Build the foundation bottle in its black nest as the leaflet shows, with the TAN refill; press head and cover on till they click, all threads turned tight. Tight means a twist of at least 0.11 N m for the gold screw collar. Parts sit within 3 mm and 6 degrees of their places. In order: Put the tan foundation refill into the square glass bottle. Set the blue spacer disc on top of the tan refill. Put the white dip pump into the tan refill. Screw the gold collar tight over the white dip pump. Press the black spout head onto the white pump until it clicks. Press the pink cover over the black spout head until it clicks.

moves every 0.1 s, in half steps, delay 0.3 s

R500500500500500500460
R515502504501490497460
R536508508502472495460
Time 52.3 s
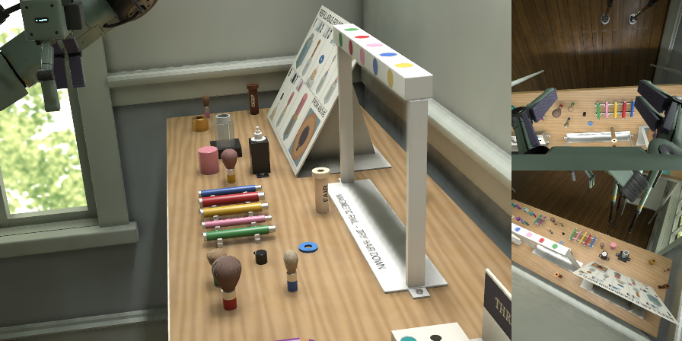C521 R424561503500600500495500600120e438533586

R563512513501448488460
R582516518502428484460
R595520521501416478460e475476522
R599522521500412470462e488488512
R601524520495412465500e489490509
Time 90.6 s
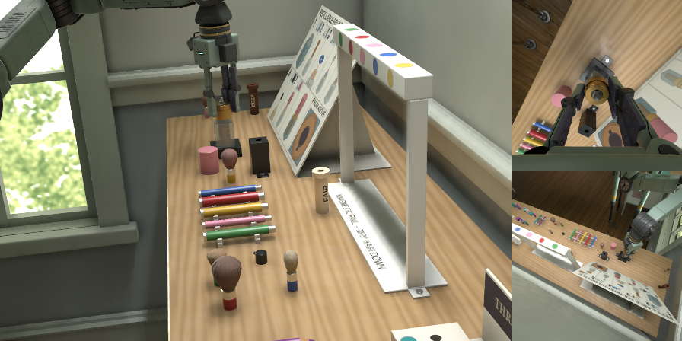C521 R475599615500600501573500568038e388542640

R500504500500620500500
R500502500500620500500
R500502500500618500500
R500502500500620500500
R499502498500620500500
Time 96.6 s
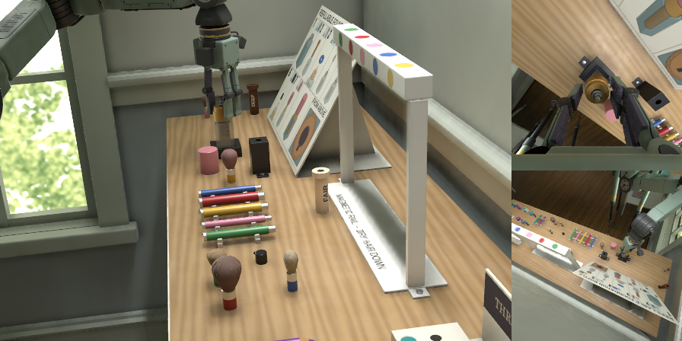C521 R475600615500600500577500436046e388543640

hold
R500500500500508500493
R500500500500546500504
R500500500500588500500
R500500500500612500500
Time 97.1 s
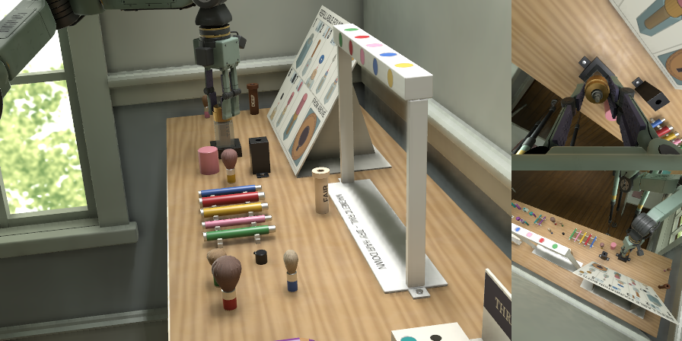C521 R475600615500600500577500436038e388543640

R500500500500616500500
R500500500500616500500
R500500500498618501500
R500500500498616501500
R499500498498616501500
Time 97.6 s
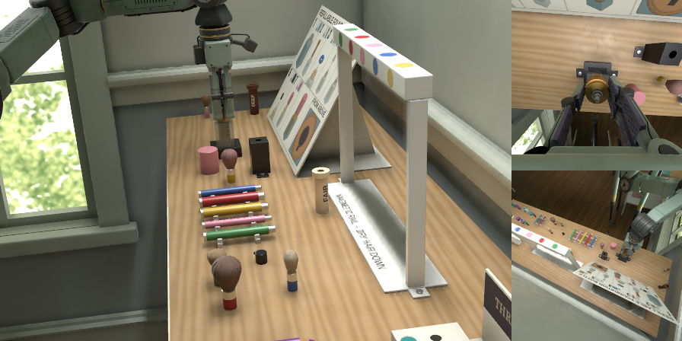C521 R475600615500600500506500400038e388548642

R499500498500616500500
R499500498500618500500
R500500500498616501500e502500499
R500500500499616503500
R500500500501618502500
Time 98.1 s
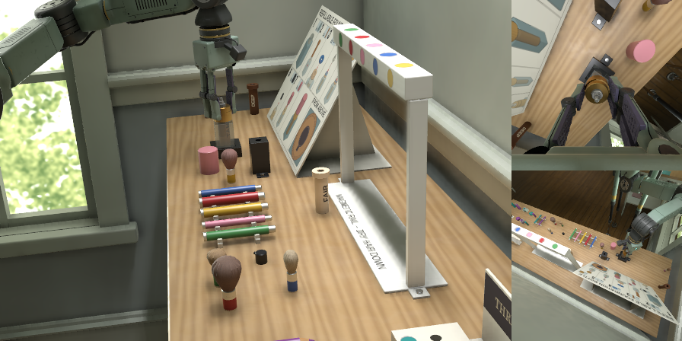C521 R475600615500600500418500443038e390554643

R499500498500616500500e504506500
R500500500500614500500e497484497
R498500501500616500500
R498500501501616502500
R500500500501618502500
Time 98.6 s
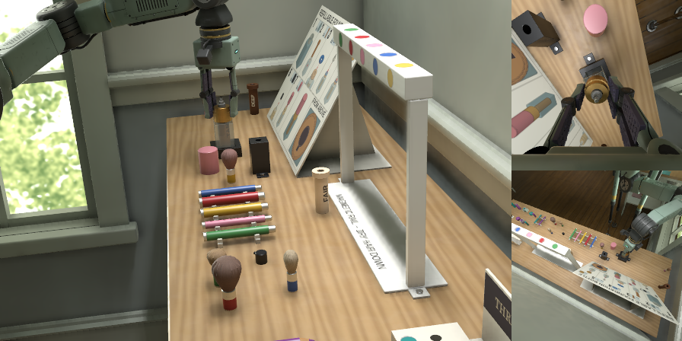C521 R475601615500600500409500541038e390556643

R500500500501616502500
R500500500500606500500
R498500501500572500500
R498500501500528500500
hold
